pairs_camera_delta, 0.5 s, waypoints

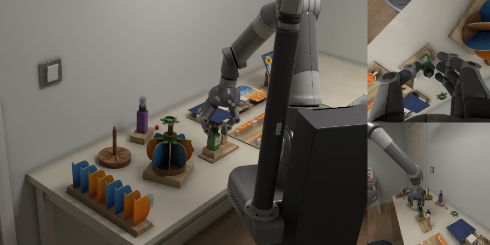R 120 22 1962, -19 87 45, -97 -9 -23, 36, tips 0 -31 176, 30 28 178, 0 29 178, -30 29 178. Base. Camera 1050, 5 -88 -46

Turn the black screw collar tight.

position x=+9 y=-5 z=+11 rotation rx=+2.5 ry=-51.2 rz=-27.0 grip=+1 thumb thumb_x=+0 thumb_y=+0 thumb_z=+0 index index_x=+0 index_y=+0 index_z=+0 middle middle_x=+0 middle_y=+0 middle_z=+0 ring ring_x=+0 ring_y=+0 ring_z=+0 | base forward=+0 left=+0 turn_left=+0.0
